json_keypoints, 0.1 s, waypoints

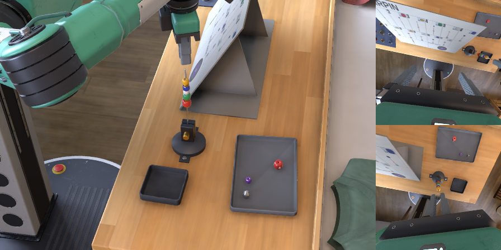R 456 -163 1112, 0 0 -100, 33 -94 0, 12. L 421 80 1219, 0 0 -100, 0 -100 0, 110. Camera 652 -1160 1901, -14 70 -70, 99 16 -3
{"right": {"points": [455.2, -163.4, 1232.4, 450.4, -148.1, 1112.4, 461.0, -178.1, 1112.4]}, "left": {"points": [420.6, 80.3, 1338.7, 420.6, 15.4, 1218.7, 420.5, 145.4, 1218.8]}}

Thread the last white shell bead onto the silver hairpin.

{"right": {"points": [455.5, -163.0, 1216.9, 451.5, -149.5, 1096.8, 461.3, -177.0, 1096.9]}, "left": {"points": [419.3, 80.5, 1339.1, 419.5, 15.6, 1219.1, 419.4, 145.6, 1219.1]}}
